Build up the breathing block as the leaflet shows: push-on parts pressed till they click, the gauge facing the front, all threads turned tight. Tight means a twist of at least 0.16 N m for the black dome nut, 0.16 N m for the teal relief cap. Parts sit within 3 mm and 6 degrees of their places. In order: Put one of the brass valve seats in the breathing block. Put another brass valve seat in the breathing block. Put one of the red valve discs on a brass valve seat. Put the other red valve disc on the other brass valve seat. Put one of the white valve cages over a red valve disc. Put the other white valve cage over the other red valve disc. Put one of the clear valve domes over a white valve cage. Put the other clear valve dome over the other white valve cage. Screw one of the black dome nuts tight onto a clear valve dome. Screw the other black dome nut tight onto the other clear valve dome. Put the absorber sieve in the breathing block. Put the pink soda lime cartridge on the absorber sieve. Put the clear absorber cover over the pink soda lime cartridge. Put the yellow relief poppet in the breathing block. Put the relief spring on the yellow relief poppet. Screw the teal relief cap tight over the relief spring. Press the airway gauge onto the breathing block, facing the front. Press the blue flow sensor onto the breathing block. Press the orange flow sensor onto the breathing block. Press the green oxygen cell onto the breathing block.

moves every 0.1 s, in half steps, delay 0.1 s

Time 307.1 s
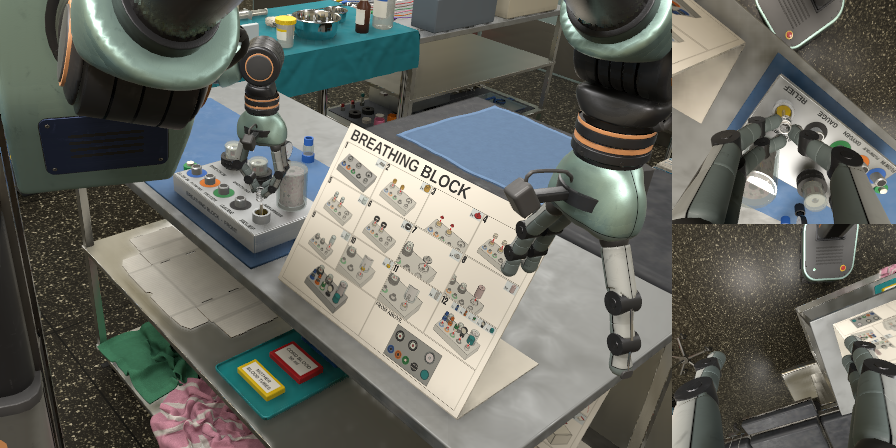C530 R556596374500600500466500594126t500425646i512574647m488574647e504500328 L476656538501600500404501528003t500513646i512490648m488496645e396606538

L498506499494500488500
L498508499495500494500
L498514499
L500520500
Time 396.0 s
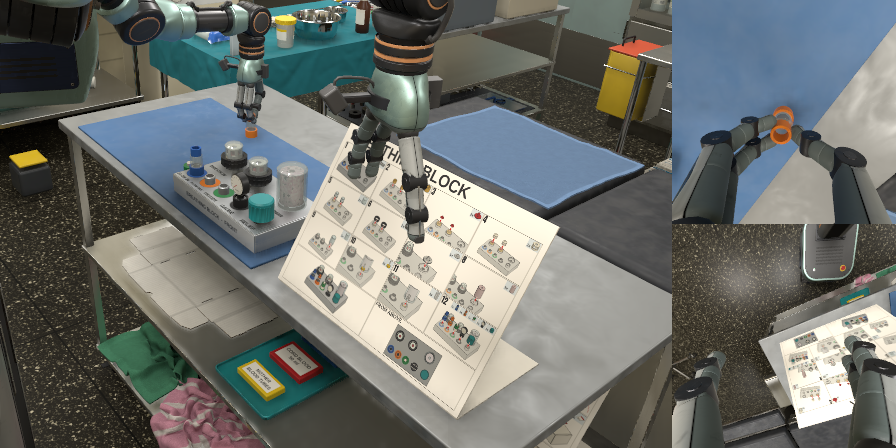C530 R520596422500600500467500594126t500425646i512574647m488574647e467500376 L460671659500600500537500593011t500513644i512484646m488486646e406597600

L497432500i500517493m500518492
L497424498i500518493
L497426498
L498442499t500479489i500519492m500519491
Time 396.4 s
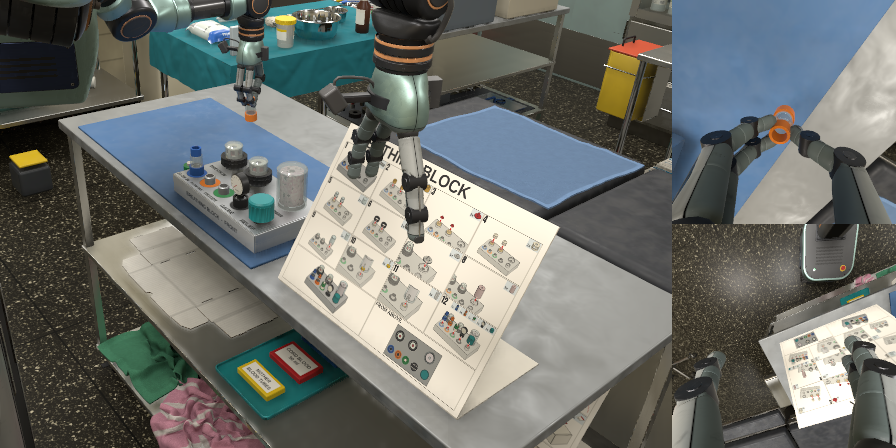C530 R520596422500600500467500594126t500425646i512574647m488574647e467500376 L460656659500600501537499593011t500513644i512484646m488486646e402595603

L498468499499500502500
hold
L498498499
hold
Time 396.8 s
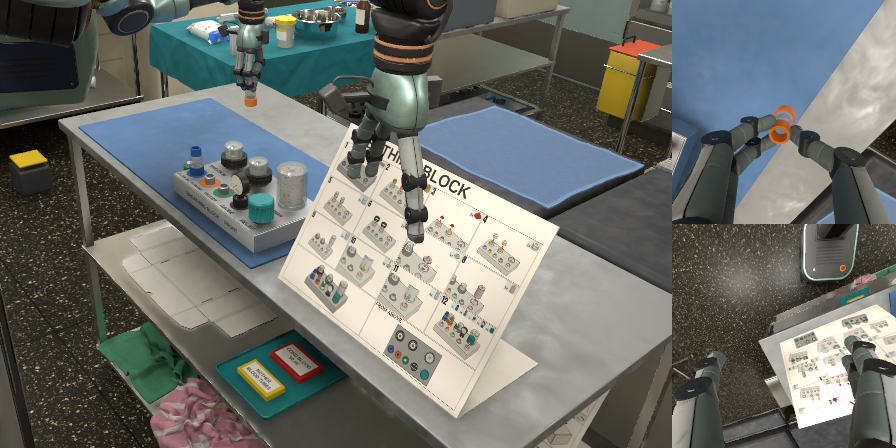C530 R520596422500600500467500594126t500425646i512574647m488574647e467500376 L460651659500600500537500593011t500513644i512484646m488486646e402594604

hold
B496494500
B490483500
B482470500
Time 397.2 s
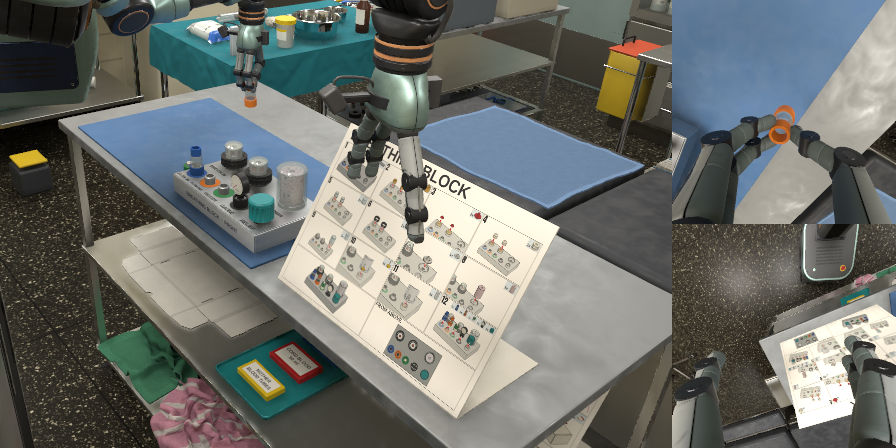C530 R519596421500600499467501594126t500425646i512574647m488574647e466500373 L459652657499600499537501593011t500512644i512484646m488486646e401594601

B477459500
B472451500
B469446500
B469447499
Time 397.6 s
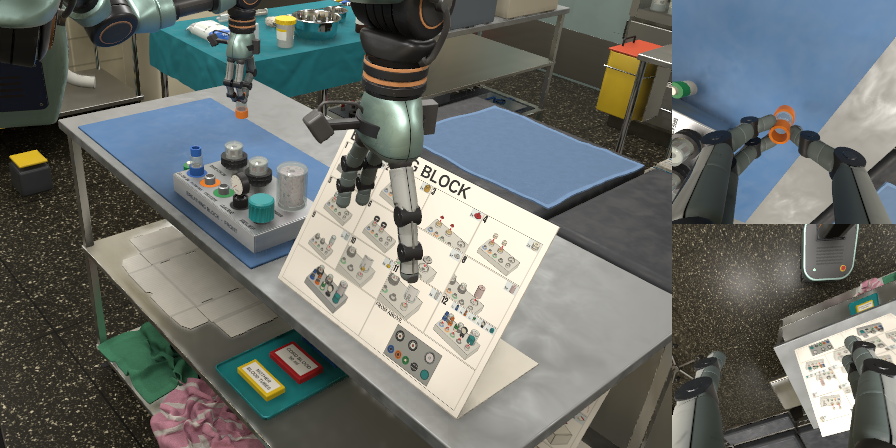C530 R515596396500600500467500594126t500425646i512574647m488574647e462501349 L455650633500600500537500593011t500512644i512484646m488486646e396594579

B470449499
B472453500
B478461500
B483471500
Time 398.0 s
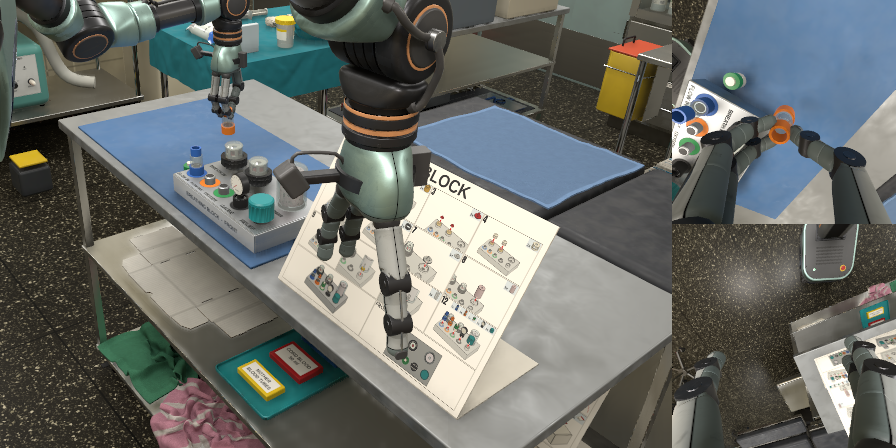C530 R511596373500600500467500594126t500425646i512574647m488574647e458499328 L451651610500600500537500593011t500512644i512484646m488486646e393594556

B490483500
hold
hold
hold
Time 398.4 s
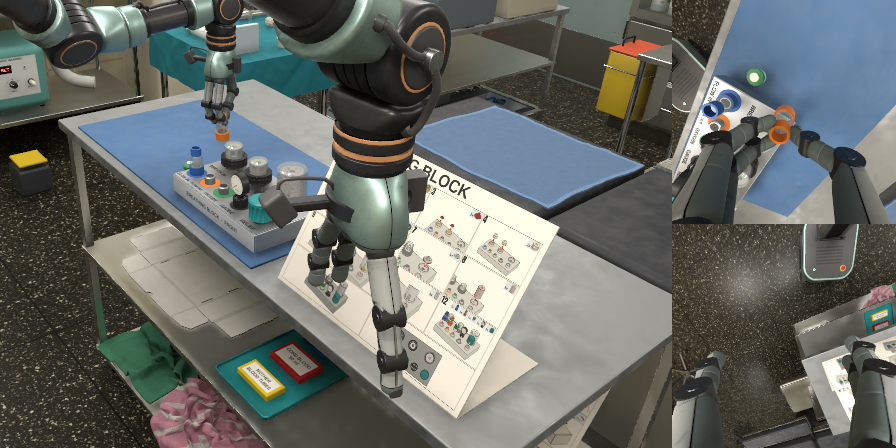C530 R509596367500600500467500594126t500425646i512574647m488574647e457499323 L450650604500600501537499593011t500512644i512484646m488486646e392594551

hold
hold
hold
hold
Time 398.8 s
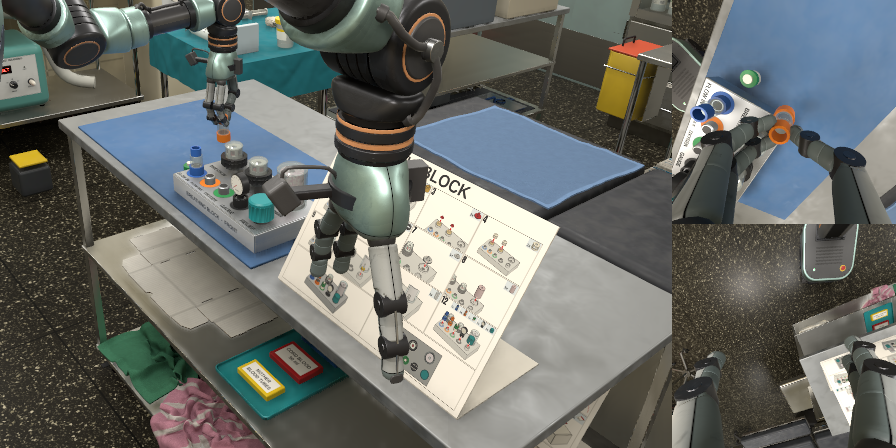C530 R510596369500600500467500594126t500425646i512574647m488574647e456500323 L450651606500600500537500593011t500512644i512484646m488486646e391594551

hold
Lt500480490i500520491m500520491
hold
L498498499
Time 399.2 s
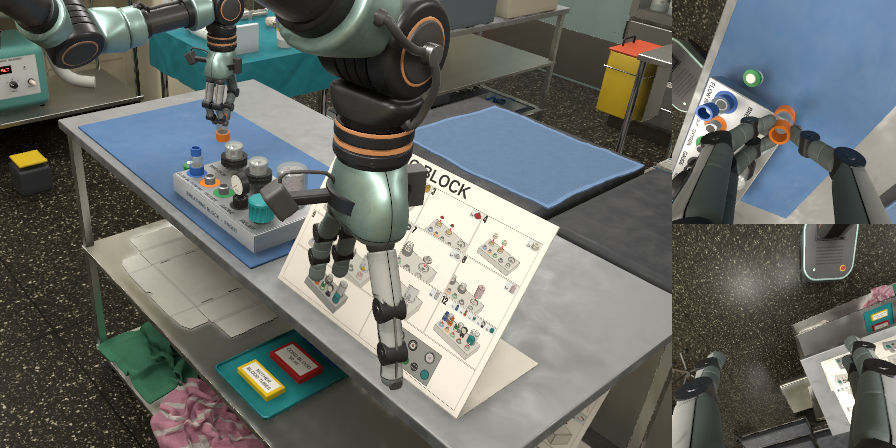C530 R510596369500600500467500594126t500425646i512574647m488574647e456500323 L450651606500600500537500593010t500513644i512484646m488486646e392594551

L495476487
L493452471
L492450445
L491464415498500499500
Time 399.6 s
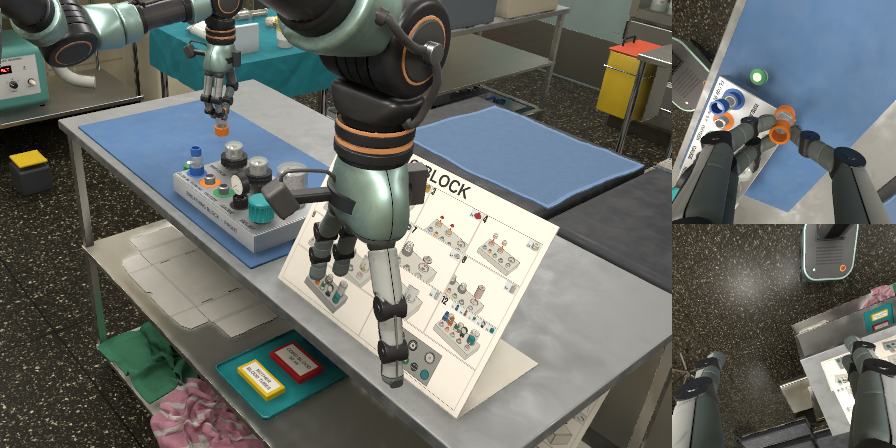C530 R510596369500600500467500594126t500425646i512574647m488574647e456500323 L450645602500600501537500593010t500513644i512484646m488486646e389594552

L487484396
L488502392
L488526402
L491544418
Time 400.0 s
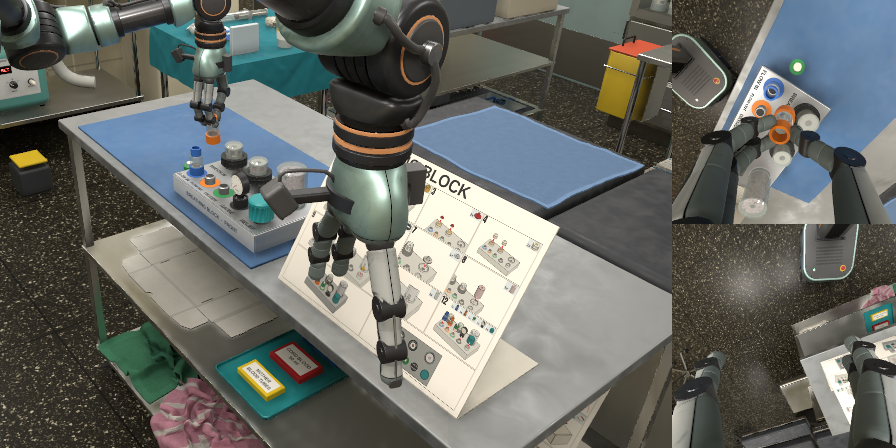C530 R509596369500600500467500594126t500425646i512574647m488574647e456500323 L447644579500600501537499593010t500513644i512484646m488486646e374597550

L493550447
L495546475
L498530492
hold
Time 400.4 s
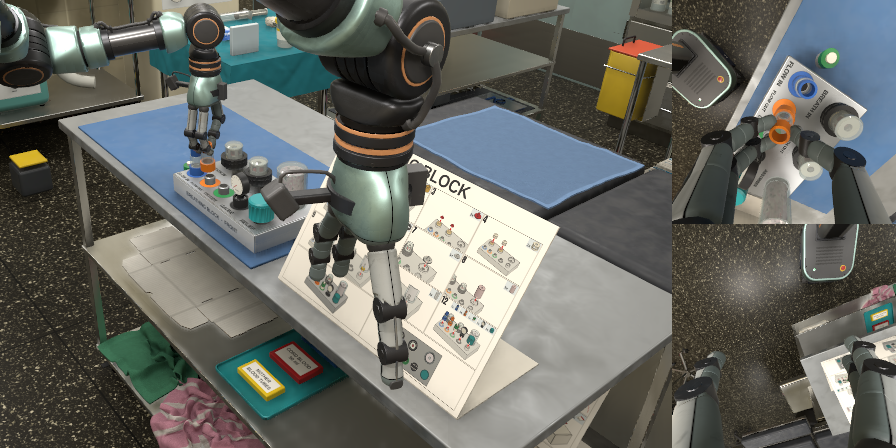C530 R510596369500600500467500594126t500425646i512574647m488574647e457500323 L447654572500600500537500593010t500513644i512484646m488486646e372603545

hold
hold
hold
L501504506489500502500
L504508508481500504500t500473485i500526487m500526487
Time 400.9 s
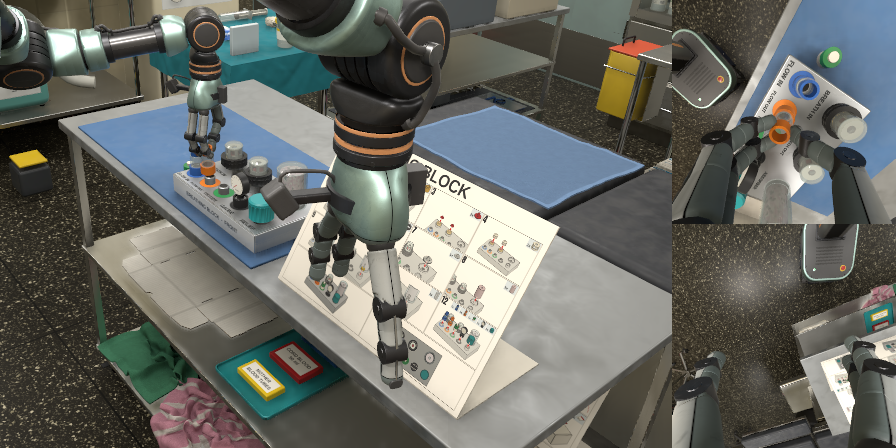C530 R510596369500600500467500594126t500425646i512574647m488574647e457500323 L447654572500600499537501593010t500513644i512484646m488486646e373603545

L504510505484500501500t500471484i500527486m500527486
L502512501t500471483i500528485
L498516499
L496518499
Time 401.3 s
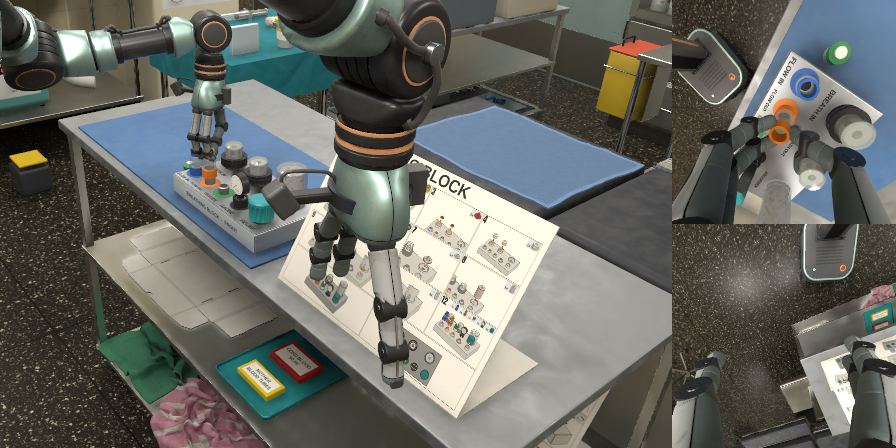C530 R510596369500600500467500594126t500425646i512574647m488574647e457500323 L448657573499599489537510592010t500512644i512484646m488486646e376603544

L496518499
L497516501
L499516502
L497524501
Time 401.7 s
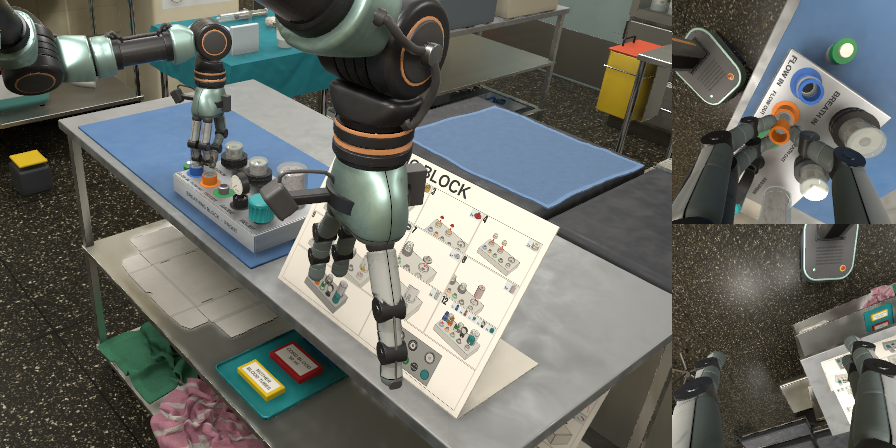C530 R510596369500600500467500594126t500425646i512574647m488574647e457500323 L447660573499599490537510592010t500512644i512484646m488486646e377604543

L497530501
L496534499t500470481i500526488
L496534499
hold
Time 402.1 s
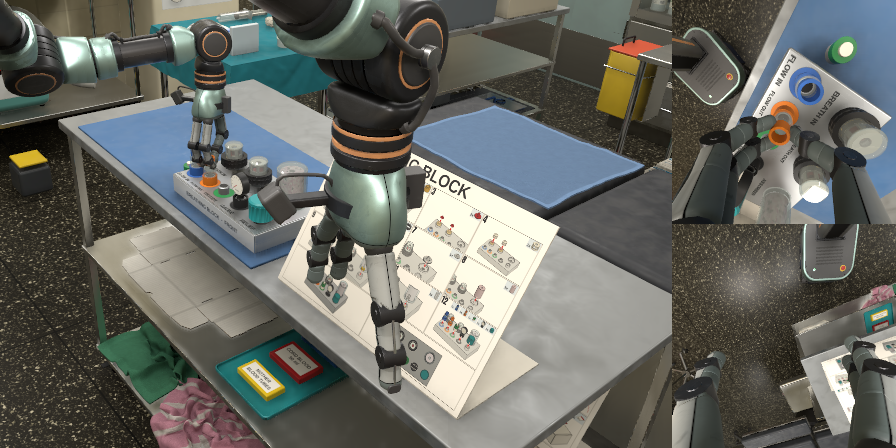C530 R509596368500600500467500594126t500425646i512574647m488574647e457499324 L448661573499600490537509592010t500512643i512483645m488486646e378605543

L496526499
L496516499
L496508499
L497502498
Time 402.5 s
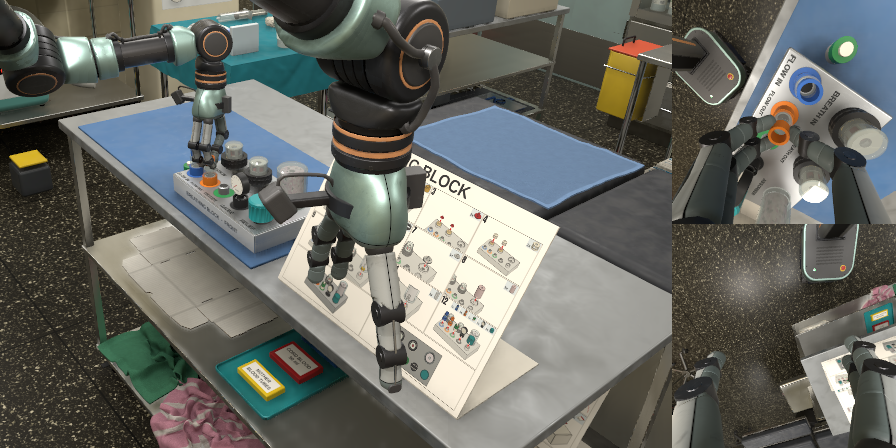C530 R510596368500600500467500594126t500425646i512574647m488574647e457499323 L448661573499599489537510592010t500511643i512483646m488486646e378605543

L495500497
hold
hold
hold
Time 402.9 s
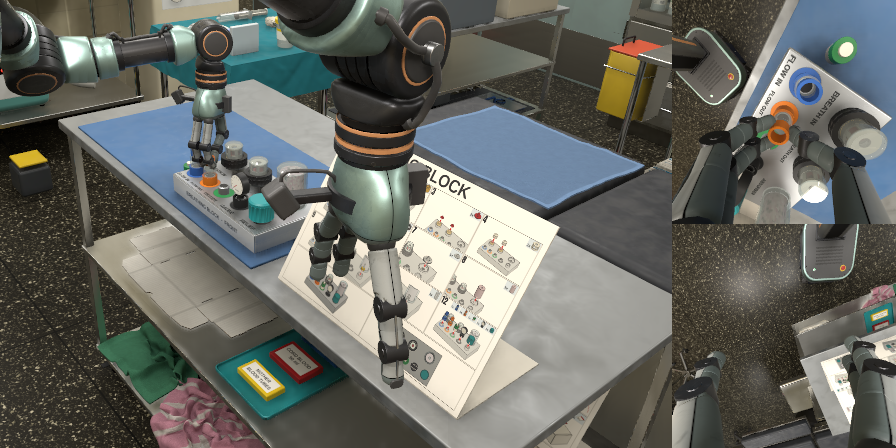C530 R510596369500600500467500594126t500425646i512574647m488574647e456500323 L448661573499599490537510592010t500511643i512483646m488486646e377604543

L497498498
L497496498
hold
hold
hold
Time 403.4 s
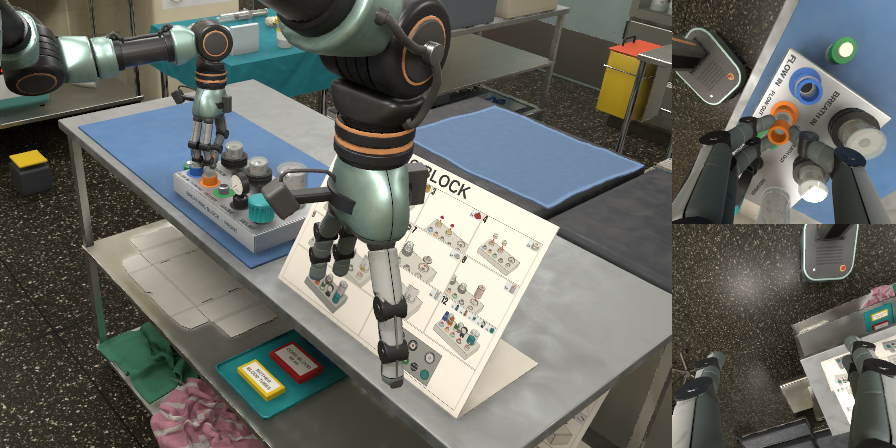C530 R510596369500600500467500594126t500425646i512574647m488574647e456500323 L448660573499599490537510592010t500511643i512483646m488486647e377604544

Lt500484493i500514495m500515494
Lt500499500i500501500m500501500
Lt500501500i500499500m500498500
Lt500502500i500497500m500497500
L497498498t500502499i500496500m500496500
Lt500508500i500491500m500490500
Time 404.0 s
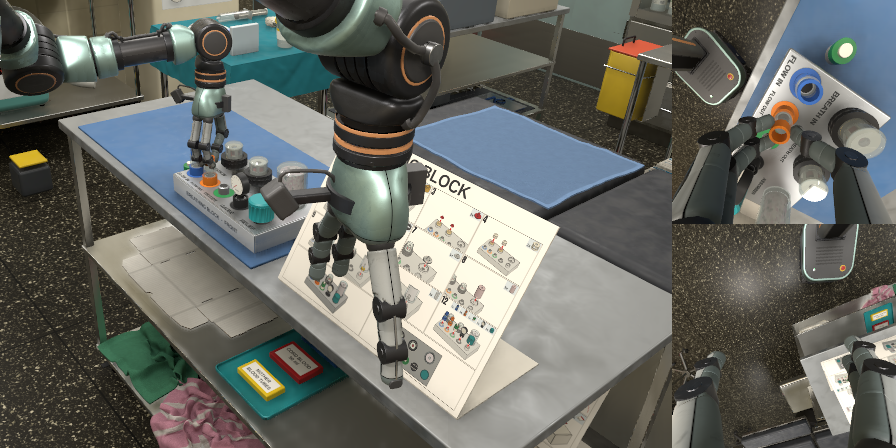C530 R510596369500600500467500594126t500425646i512574647m488574647e456500323 L448660573499599490537510592016t500515644i512481646m488483647e377604544

Lt500518501i500487501m500485500
Li500491500
Lt500510501i500495500m500493500
hold
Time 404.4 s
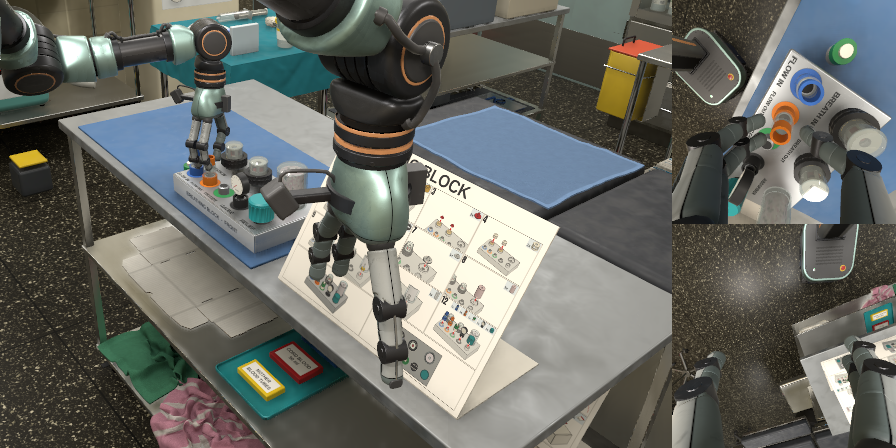C530 R510596369500600500467500594126t500425646i512574647m488574647e456500323 L447660573499599490537510592044t500531645i512470646m488470647e376604544

L498484499506498499500
L498458499518492498500
L490448508520470499500
L478462524510436500500
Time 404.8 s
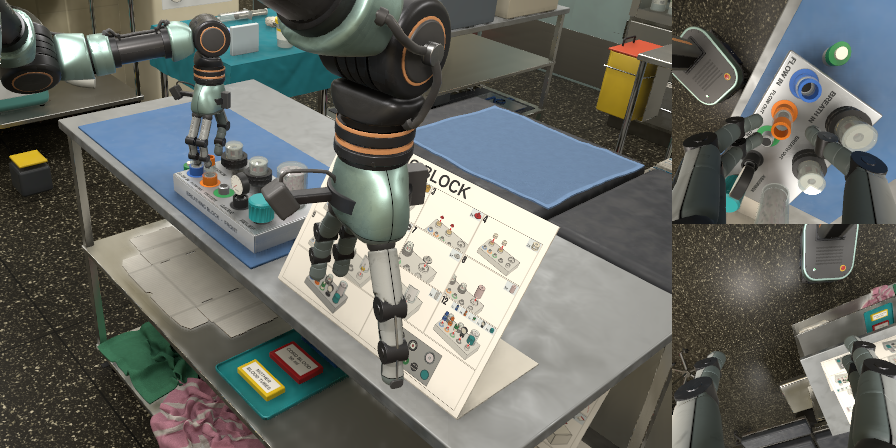C530 R510596369500600500467500594126t500425646i512574647m488574647e456500323 L447656573499600496535504594046t500532645i512469646m488469647e374603544

L470478540503412499500
L470492547500402500500
L470498547498402499500
L469498544498402499500
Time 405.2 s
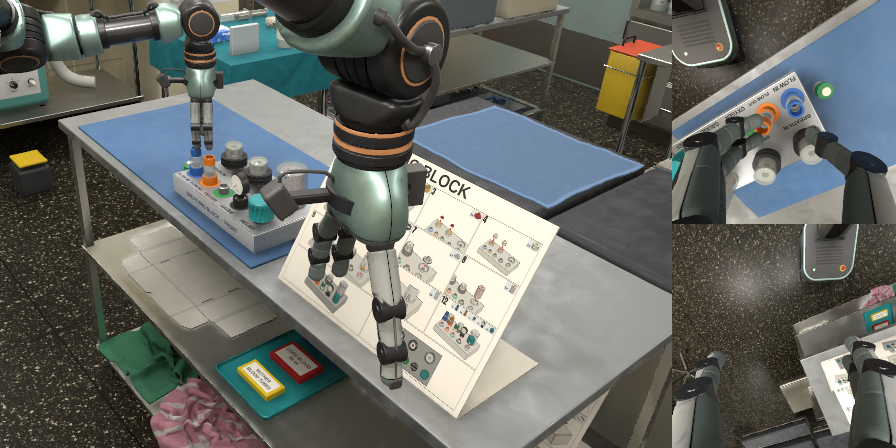C530 R510596369500600500467500594126t500425646i512574647m488574647e457500323 L442651581500600500470500596046t500532645i512469646m488469647e368595551

L469498542500402500500
L470500540500400500500
L471506538500400500500
L476518534500402500500
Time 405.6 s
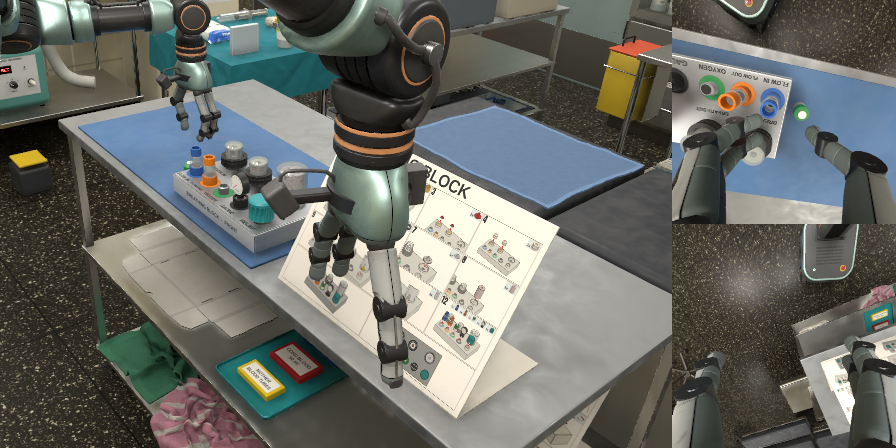C530 R510596369500600500467500594126t500425646i512574647m488574647e457500323 L436651590500600500415500553046t500532645i512469646m488469647e365590554

L481532528502402501500
L489542516503404499500
L492548509501406498500
L493552503500410500500
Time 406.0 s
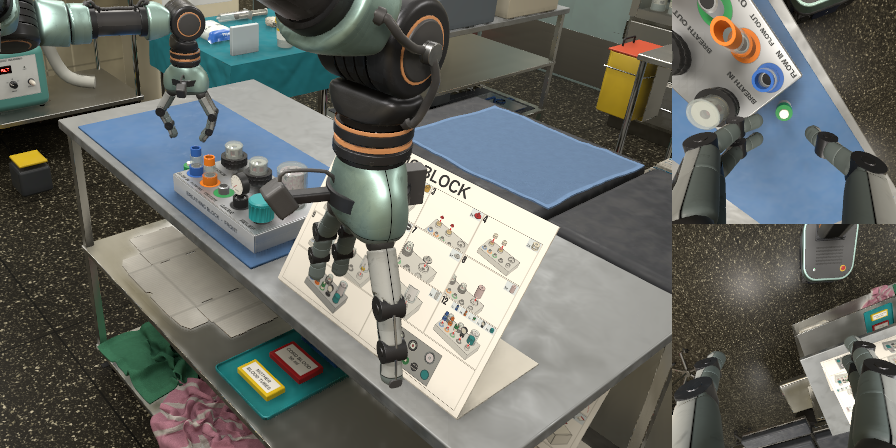C530 R510596369500600500467500594126t500425646i512574647m488574647e457500323 L433659596500600500401500484046t500532645i512469646m488469647e366593552

L496548499500424500500
L499540497500446500500
L498526499501470498500
hold
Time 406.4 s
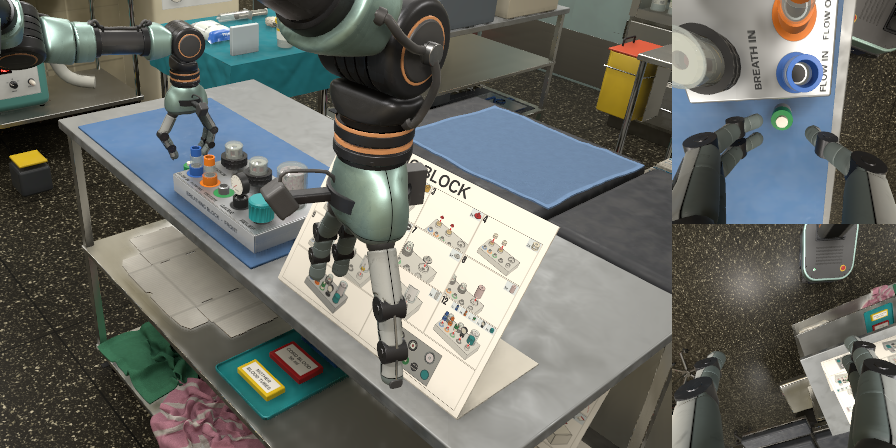C530 R510596369500600500467500594126t500425646i512574647m488574647e457500323 L432669596500600500420500440046t500532645i512469646m488469647e369598549

L497502498502498501500
hold
L498496499500500500500
L500506500t500496500i500505500m500506499
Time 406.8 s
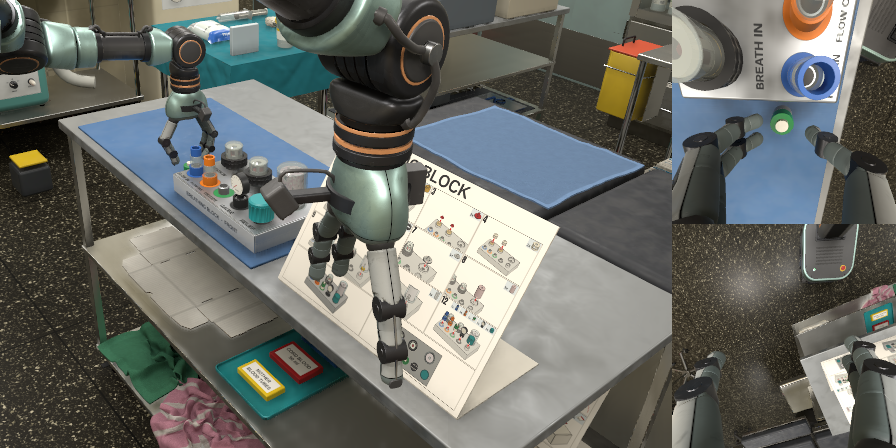C530 R510596369500600500467500594126t500425646i512574647m488574647e457500323 L432670596500600500422500438046t500532645i512469646m488469647e369598549

L500522500
L501530498t500496500m500505500
L498528499t500496500i500505500m500504500
L498516499t500496500i500504500m500504500
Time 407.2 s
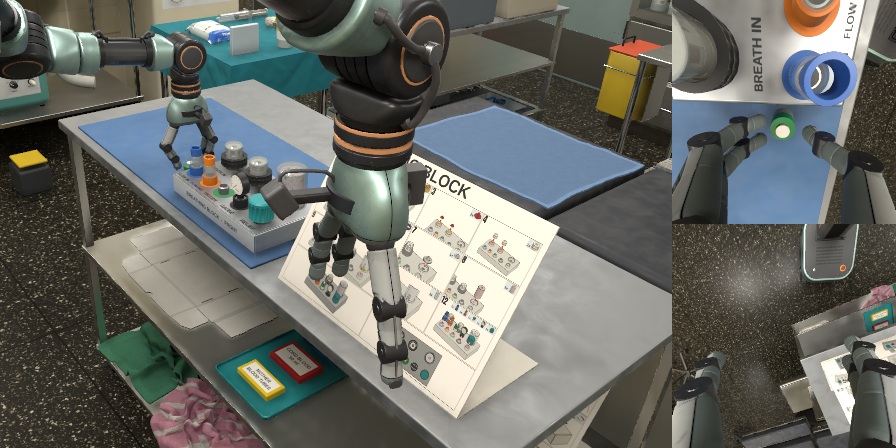C530 R510596369500600500467500594126t500425646i512574647m488574647e457500323 L433675596500600500422500438037t500528645i512474646m488474646e372600547

Lt500496500i500504500m500505500
L498500499t500496500i500504500m500504500
Lt500496500i500504500m500504500
Lt500496500i500504500m500504500
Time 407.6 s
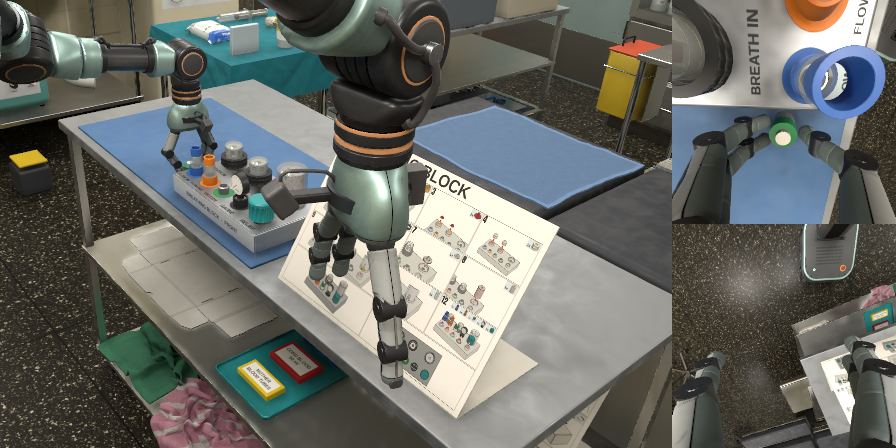C530 R510596369500600500467500594126t500425646i512574647m488574647e457500323 L433676596500600500422500438027t500523645i512479646m488479646e372601547

Lt500496500i500504500m500504500
Lt500501500i500504500m500499500
Lt500499500i500501500m500501500
Lt500489496i500507497m500508497
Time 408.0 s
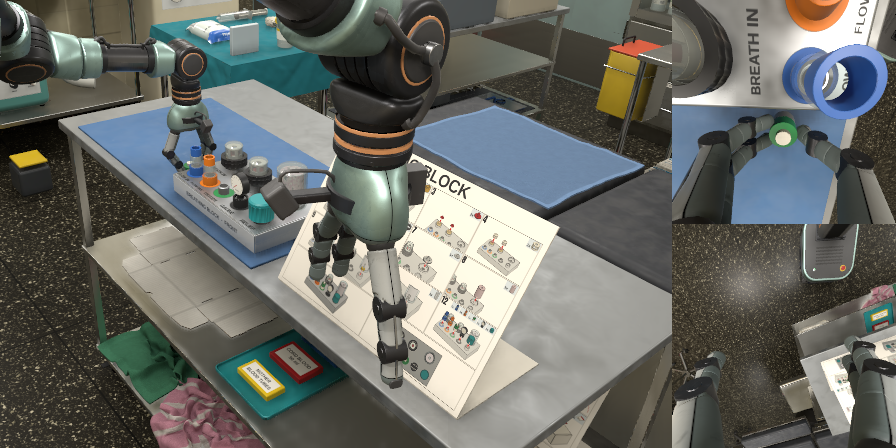C530 R510596369500600500467500594126t500425646i512574647m488574647e457500323 L433676596500600500422500438024t500522646i512482647m488480647e372601547

L496482499t500480492i500512495m500514495
L497456501t500484494i500511496m500512496
L498426499t500483493i500513495m500514495
L498406496
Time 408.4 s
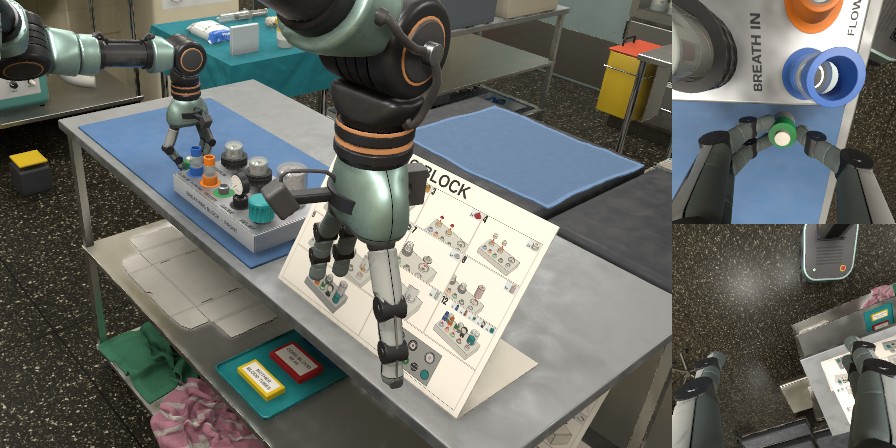C530 R510596369500600500467500594126t500425646i512574647m488574647e457500323 L433670596500600500422500438020t500519645i512482646m488482646e369597550

L504398488
L512398476t500481492i500515495m500516494
L524418458t500478490i500517493m500518493
L540452435t500476489i500519493m500520492
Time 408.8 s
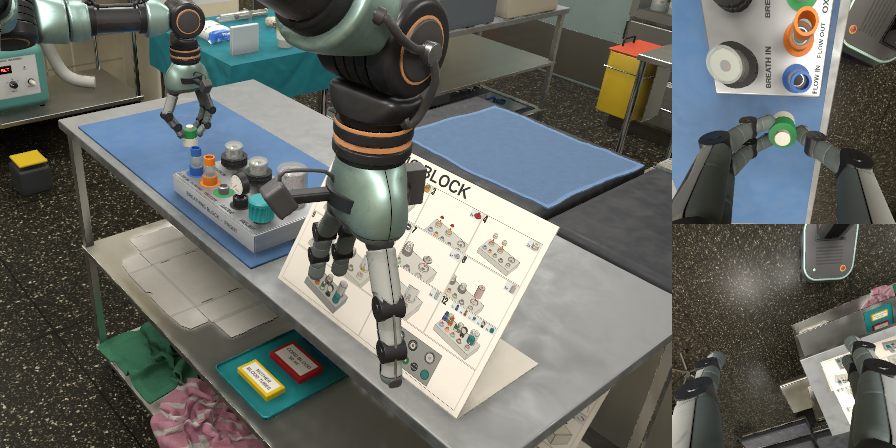C530 R509596369500600500467500594126t500425646i512574647m488574647e457500323 L434650593500600501422500438020t500519645i512483646m488482646e364587555

L551480416
L554492411
L556496410
L554498411
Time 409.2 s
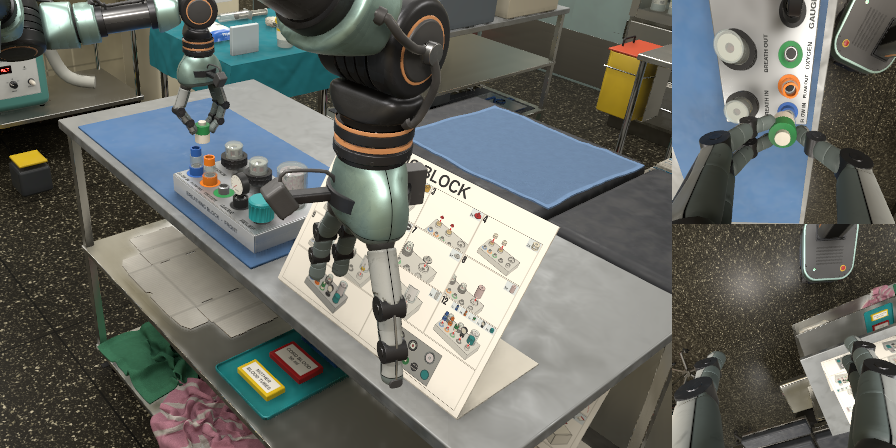C530 R510596369500600500467500594126t500425646i512574647m488574647e457499323 L445646576500600500422500438019t500519645i512483646m488482646e372599548

L545516424
L530546450
L515562471498500499500
L504556491
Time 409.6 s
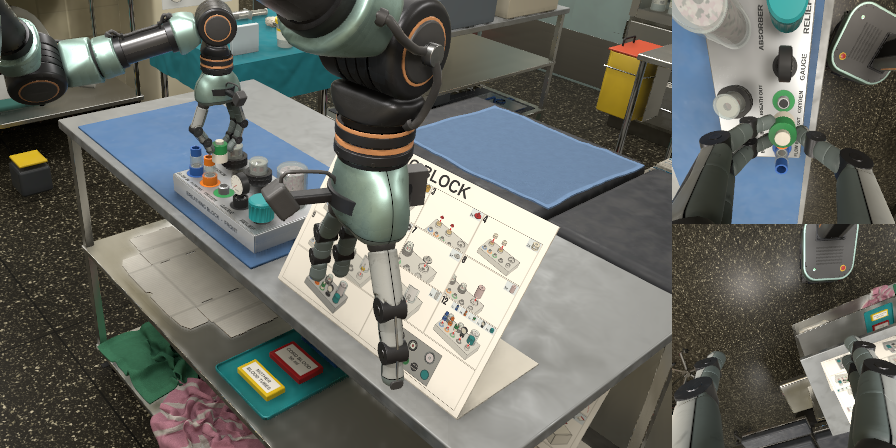C530 R510596369500600500467500594126t500425646i512574647m488574647e457500323 L454652562500600500422500438019t500519645i512483646m488482646e380610537

L498538499
hold
hold
hold
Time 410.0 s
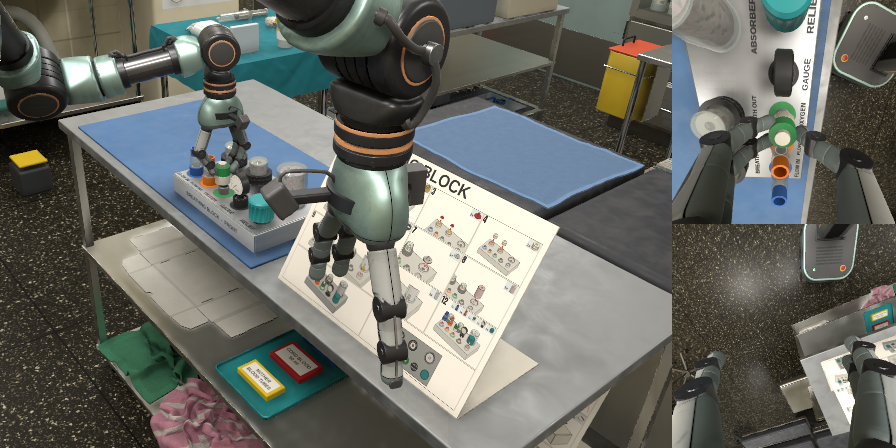C530 R510596369500600500467500594126t500425646i512574647m488574647e456500323 L455659562500600500422500438019t500519645i512483646m488482646e380612535

hold
L498502499504500498500t500470484i500524489m500525489
L500508500t500468482i500525488m500526488
L500512500504500498500t500467482i500526488m500527488
L500512500i500526487m500527487
